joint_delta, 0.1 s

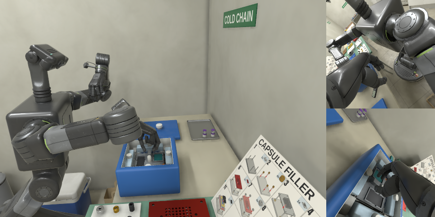R joints 111 25 -102 120 66 -100 99, 437 -101 125, -5 -25 -97, 98 -18 -1, 26, tips 15 26 125, 24 67 125, 6 67 126, -10 42 59, -22 40 53. L joints 77 55 -18 127 144 -107 -23, 219 220 301, 0 0 -100, 44 90 0, 27, tips 15 -25 125, 23 -68 126, 6 -68 126, -10 -40 66, -22 -39 60. Torso joints 227. Base. Camera 337 -892 628, 21 91 -36, 97 -24 -6

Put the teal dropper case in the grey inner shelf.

R501502502499502499497501t500499500i500501500m501500500r500499504l501499503 L500500500500500500500501t500500500i500500500m500500500r500500499l500500500 B500500500
